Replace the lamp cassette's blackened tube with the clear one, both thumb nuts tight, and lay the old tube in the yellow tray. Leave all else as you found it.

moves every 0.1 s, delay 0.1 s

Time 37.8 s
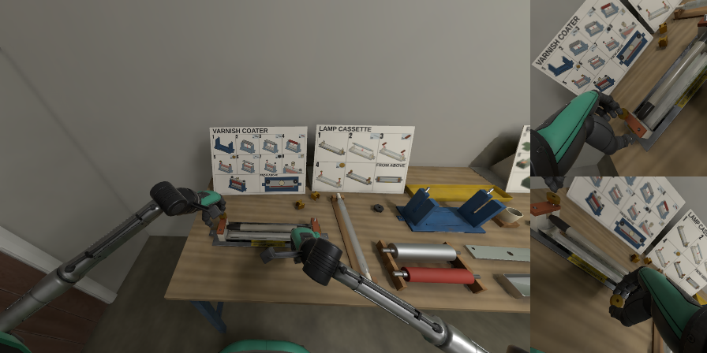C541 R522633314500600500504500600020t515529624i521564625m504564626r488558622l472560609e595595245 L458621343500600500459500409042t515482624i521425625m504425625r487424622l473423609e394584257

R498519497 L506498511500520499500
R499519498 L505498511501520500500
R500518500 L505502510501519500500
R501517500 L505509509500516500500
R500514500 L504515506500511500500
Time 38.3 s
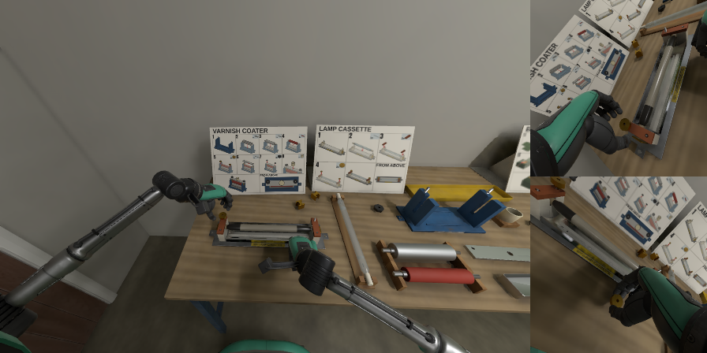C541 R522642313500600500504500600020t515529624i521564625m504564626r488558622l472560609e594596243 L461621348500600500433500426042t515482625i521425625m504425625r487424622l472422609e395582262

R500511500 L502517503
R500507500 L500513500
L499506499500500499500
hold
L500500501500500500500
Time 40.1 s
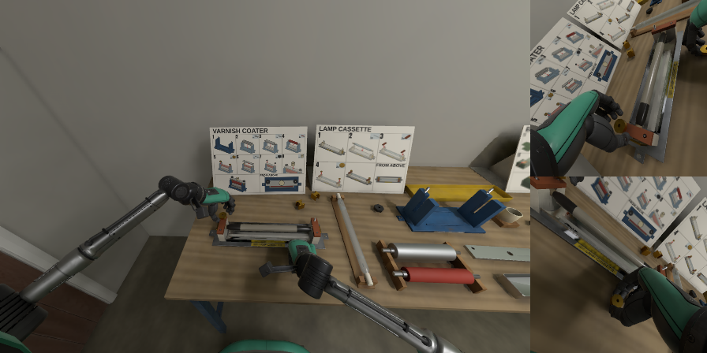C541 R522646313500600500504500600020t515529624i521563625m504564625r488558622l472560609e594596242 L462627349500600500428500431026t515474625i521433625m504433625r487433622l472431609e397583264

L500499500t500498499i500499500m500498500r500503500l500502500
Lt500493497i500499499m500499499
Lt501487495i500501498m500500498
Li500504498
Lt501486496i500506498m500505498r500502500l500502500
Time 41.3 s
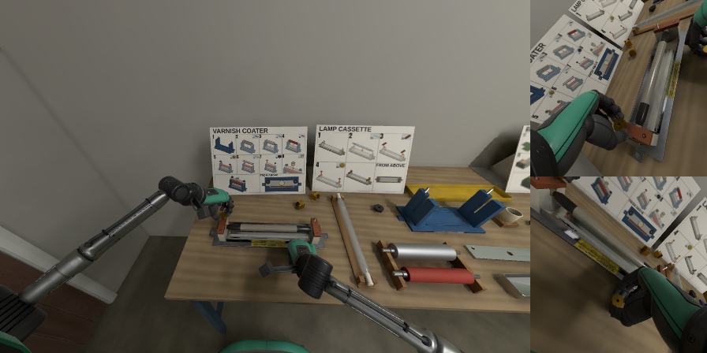C541 R522646313500600500504500600020t515529624i521563625m504564626r488558622l472560609e594596242 L461627349500600500434500424019t514470624i521438625m504435625r487440622l472438609e397584263

L501498502500479500500
L501498502501479500500
L500498502501479500500
R500501500 L500498502500478500500t507486496i500503499m500506498
L500497502500478500500
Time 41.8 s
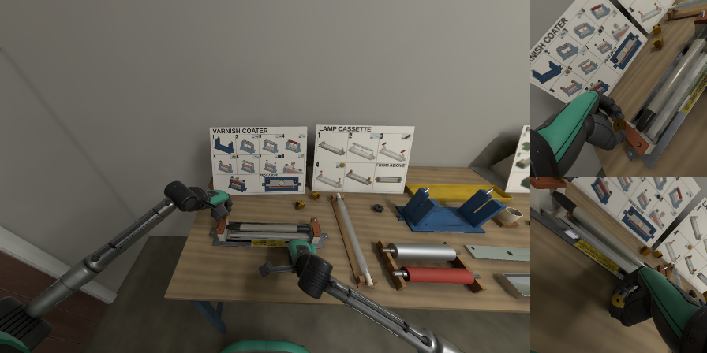C541 R522646313500600500504500600020t515529624i521563625m504564626r488558622l472560609e593596243 L462627349501600500465500406020t510471624i521439624m504433626r487440622l472438609e401588260

L499497502500478501500t510486497
L498498503500478501500t503488497i499503499m501508497r500501500l500501500
L498498503500478501500
L497498502501478501500
L498498501501479501500
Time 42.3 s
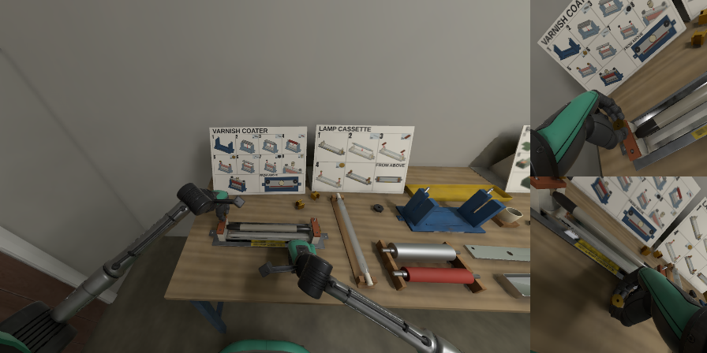C541 R522646313500600500504500600020t515529624i521563625m504564625r488558622l472560609e593596242 L462627349501600499498499400017t516469624i521439624m504434626r487441622l472439609e406593260

L498498501500479501500
L498498501500485501500
hold
Lt499492497m500510496
L496499500500499500500
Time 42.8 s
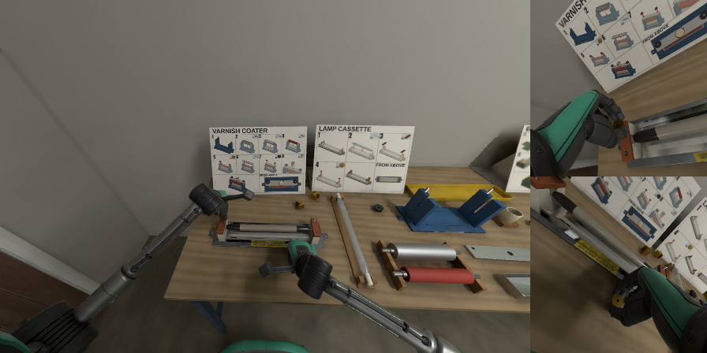C541 R522646313500600500504500600020t515529624i521563625m504564625r488558622l472560609e593596242 L462627350500600500521500402015t518466623i521440624m505433626r487441622l472439609e413596261

hold
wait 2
L494500500t498492498
L493500499
L492501499
Lt496491498
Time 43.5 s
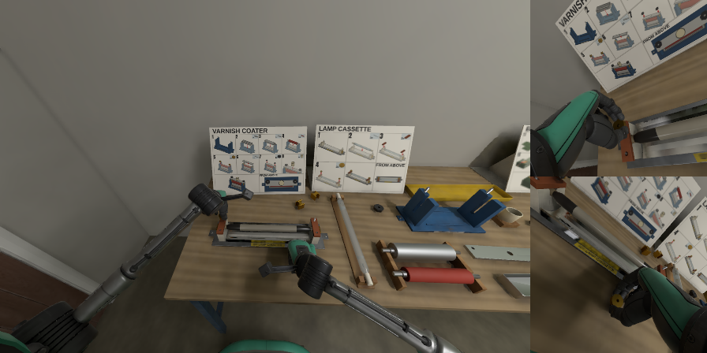C541 R522646313499600500504500600020t515529624i521563625m504564625r488558622l472560609e593596242 L462627350501600500521500402015t518467623i521440624m505434625r487441622l472439609e412596260

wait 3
L494501500t497495498i500501500m500506498
L496501500t499499500i500501500m500501500
L497501499t500501500i500499500m500499500r500499500l500499500
L498501499t500501500i500498500m500498500r500498500l500498500
Lt499502500i500497500m500498500r500497500l500497500
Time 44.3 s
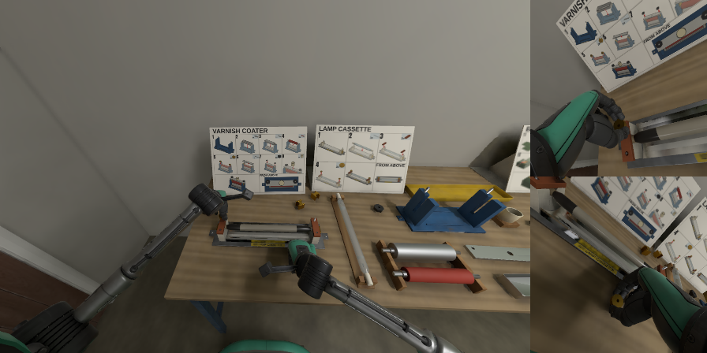C541 R522646313500600500504500600019t515529624i521563625m504564625r488558622l472560609e593596242 L462627350501600500522500402018t519468624i521439624m505432626r487441622l472439609e413596261

Lt499503500i500497500m500498500r500497500l500497500
L498500500499503501500t498510500i499491500m500493500r500490500l500490500
L499500500500508500500t497514500i499486501m499492500r500489500l500488500
L500500500500512500500t497511500i499486501m499495500r500488500l500488500
L500501499500515500500t498505500i500495501
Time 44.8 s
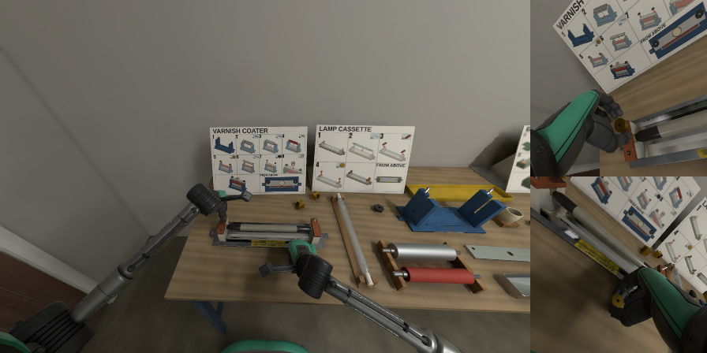C541 R522646313500600500504500600019t515529624i521563625m504564625r488558622l472560609e593596242 L462627350500600500515500401039t517480624i521426625m505425626r487430622l472427609e412596261

L500500500500517500500
L500500499500517499500t499499500
L500500499500517499500
L500500499500517500500
L499500500500517500500
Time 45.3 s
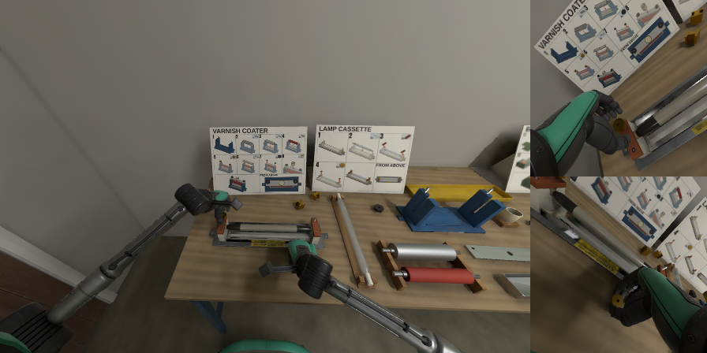C541 R522646313500600500504500600019t515529624i521563625m504564625r488558622l472560609e593596242 L462627349500600500486500401043t515482624i521424626m504424626r487424622l472423609e405592259

L500500500500517499500
L499501500500515499500
L499501500500512500500
L500500500500509500500
L500499500500507500500
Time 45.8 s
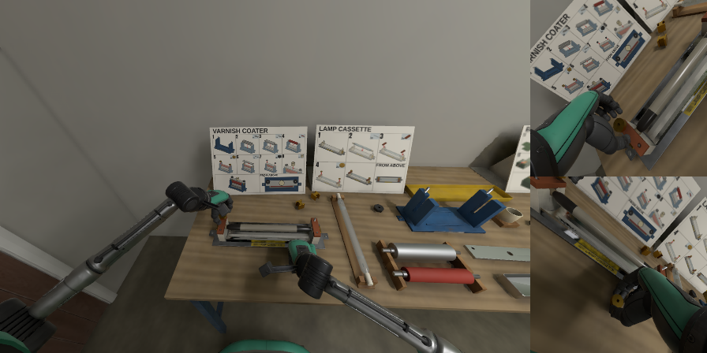C541 R522646313500600500504500600019t515529624i521563625m504564625r488558622l472560609e594596242 L462628349500600500460500408042t515482624i521424626m504424626r487424622l472423609e401588260

L500500500500504500500
hold
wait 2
L499500500t500495500i500506500m500507500r500506500l501506500
L498500500t500489500i500512500m500512500r500512500l501511500
Lt500488500i500513499m500513499r500512500l500512500
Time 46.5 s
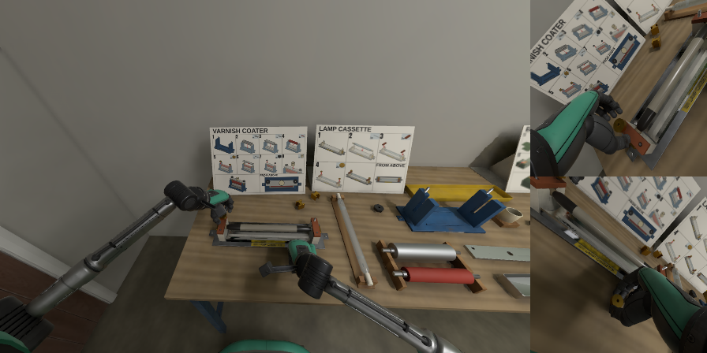C541 R522646313500600500504500600019t515529624i521563625m504564625r488558622l472560609e593596242 L461628349500600500456500410037t515479624i521427626m504428626r487427622l472426609e399587260

Lt500489500i500513499m500513499r500512500l500512500
Lt500493500i500501500m500502499r500506500l500505500
L500500500t501489496i500507498m500503498r500504500l500504500
Lt502476490i499513495m500506496
Lt504467485i499519493m501510496
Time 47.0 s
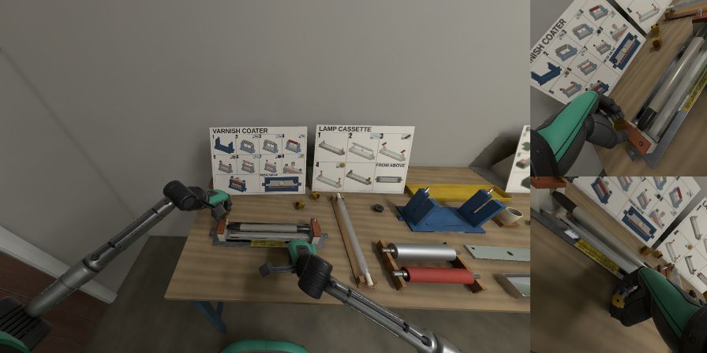C541 R522646313500600500504500600019t515529624i521563625m504564625r488558622l472560609e593596242 L461628349500600500456500410021t515472625i521435626m504435626r487440622l472438609e399587260

Lt504469486m501510496
Lt502475491i499516495m501510497r500502500l500502500
Lt502478492i499515495m500509497
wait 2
L500499501500492500500
L500499501500484500500t501478492
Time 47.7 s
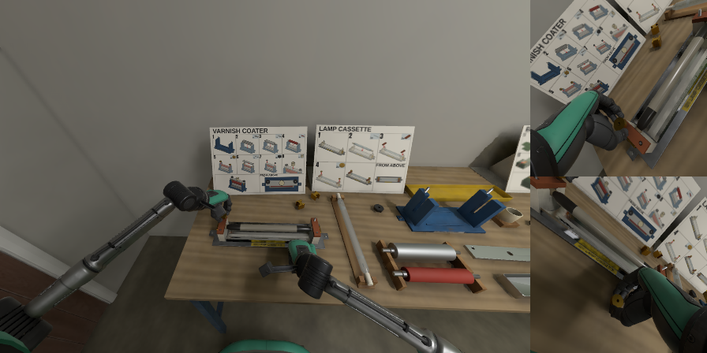C541 R522646313500600500504500600019t515529624i521563625m504564625r488558622l472560609e593596242 L461628349500600500457500410019t516470624i521436625m503436626r487443622l472441609e400588260

L500499501500479500500t501476491i500515495e509508499
L500498501500480500500t502473489i499516494m501510496
L499498501500487500500t503470488i499517494m501511496
Lt504469487m501512495
Lt505469487m501513495
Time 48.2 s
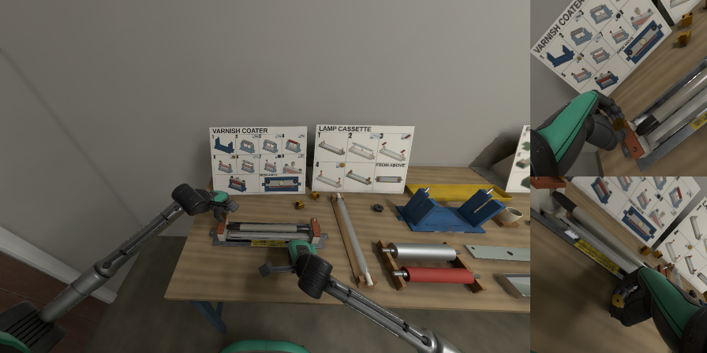C541 R522646313500600500504500600020t515529624i521563625m504564625r488558622l472560609e593596242 L461628349501600500483500401018t514469623i521438625m504436626r487443622l472441609e403591259

hold
Lt504471488m501512495
L499498500t503475490i499514494m500511495
L499496500t502477492i499513496m500511496
L499494500t502479493i499512496m500510496
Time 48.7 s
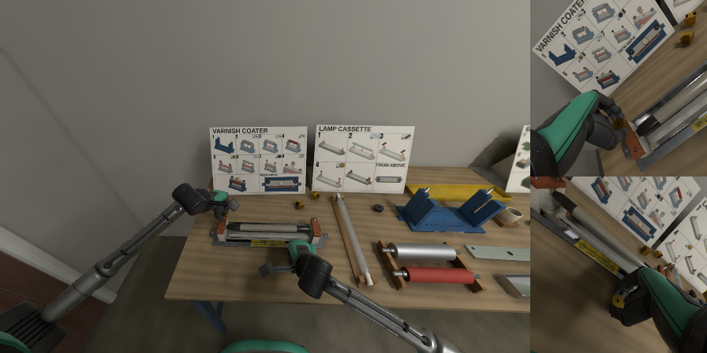C541 R522646313500600500504500600019t515529624i521563625m504564625r488558622l472560609e593596242 L461627349500600500484500401017t515469623i521438625m504436626r487443622l472441609e403591260

L500494500t502480493i499511496
L500494500t501482494
L500494500t501485495i500509497m501509496
L500494500t500489497i500507498m501508497
L501494500m501507497
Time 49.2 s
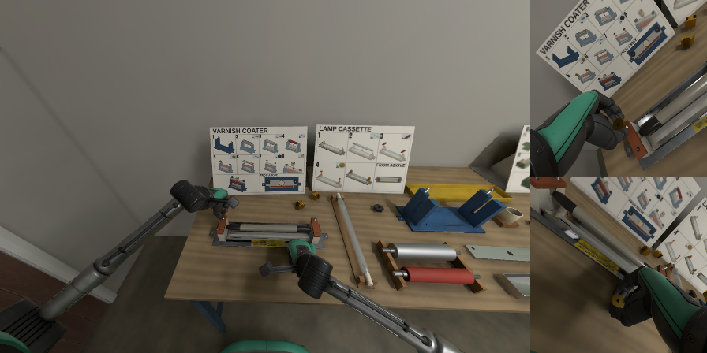C541 R522646313500600500504500600019t515529624i521563625m504564625r488558622l472560609e593596242 L461624349500600500484500401018t515470624i521438625m504436626r487443622l472441609e403590260

L501495500i499506498
hold
hold
hold
L497501495500499500500
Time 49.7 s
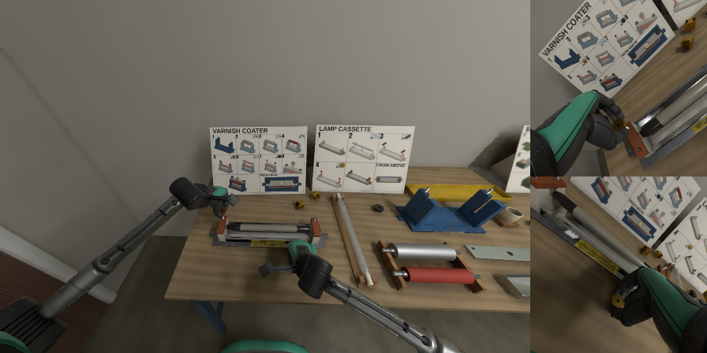C541 R522646313500600500504500600019t515529624i521563625m504564625r488558622l472560609e594596242 L461622349500600500484500401018t515471624i521439625m504436625r487443622l472441609e403590261

L494501489
L490501481500498501500
L487501475499497501500
L483502469499495500500
L481503465500495500500t501486496
